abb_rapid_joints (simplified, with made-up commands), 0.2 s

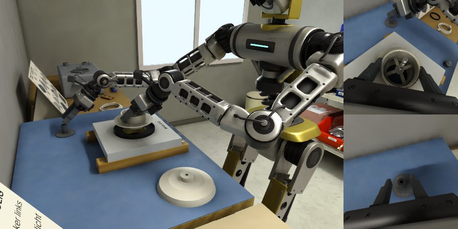R joints 43 32 -19 59 -145 50 2, 679 -408 64, 74 -5 -67, -6 -100 0, 44. L joints 52 0 -60 85 -136 62 4, 483 -180 125, 33 -66 -67, -89 -45 0, 84. Torso joints 442. Base. Camera 778 603 457, -46 -81 -37, -87 49 1
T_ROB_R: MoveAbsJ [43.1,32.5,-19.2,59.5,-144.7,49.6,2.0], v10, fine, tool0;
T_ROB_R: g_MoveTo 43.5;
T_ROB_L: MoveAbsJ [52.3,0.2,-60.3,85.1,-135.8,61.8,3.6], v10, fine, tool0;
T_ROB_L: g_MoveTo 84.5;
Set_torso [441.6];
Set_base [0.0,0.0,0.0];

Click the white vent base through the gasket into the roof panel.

T_ROB_R: MoveAbsJ [43.1,32.5,-19.2,59.5,-144.7,49.7,2.0], v10, fine, tool0;
T_ROB_L: MoveAbsJ [51.5,0.6,-60.7,85.4,-136.5,60.9,3.5], v30, fine, tool0;
T_ROB_L: g_MoveTo 78.0;
Set_base [-0.1,0.0,0.0];
